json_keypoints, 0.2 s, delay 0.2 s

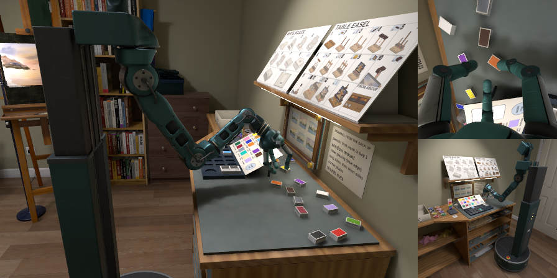R 601 70 917, 33 -16 -93, -79 49 -36, 42, tips 0 -29 153, 25 15 153, -25 14 152. Base. Camera 186 -849 1361, 13 94 -32, 99 -13 3
{"arm": {"points": [561.8, 89.2, 1029.1, 625.7, 55.0, 928.6, 577.0, 85.4, 906.2], "thumb": [0.0, -29.4, 152.7], "index": [25.4, 14.7, 152.6], "middle": [-24.9, 14.4, 152.2]}, "base": [0.0, 0.0, 0.000]}

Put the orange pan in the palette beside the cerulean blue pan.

{"arm": {"points": [587.4, 81.0, 1009.6, 637.9, 51.0, 900.4, 586.2, 81.9, 885.7], "thumb": [0.0, -29.6, 152.7], "index": [25.5, 15.2, 152.7], "middle": [-25.3, 14.4, 152.3]}, "base": [-0.2, 0.0, 0.000]}
